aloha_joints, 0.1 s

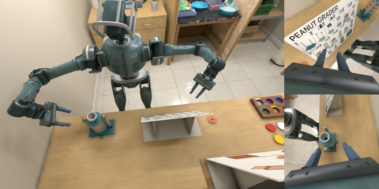R joints 96 69 -76 87 -55 102 -71, 433 -331 339, -9 54 -84, 99 15 -1, 70. L joints 138 105 -117 113 -68 88 -41, 353 402 280, 30 -47 -83, -84 -55 1, 34. Torso joints 416. Base. Camera 783 64 983, -56 2 -83, 12 99 -6
[2.408, 1.828, -2.045, 1.975, -1.193, 1.536, -0.723, 0.31, 1.682, 1.204, -1.327, 1.513, -0.966, 1.780, -1.239, 0.64, 0.416, 0.000, 0.000, 0.000]

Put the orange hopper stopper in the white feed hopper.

[2.350, 1.887, -2.058, 1.849, -1.239, 1.486, -0.830, 0.31, 1.723, 1.210, -1.315, 1.499, -1.041, 1.708, -1.004, 0.64, 0.416, 0.000, 0.000, 0.000]
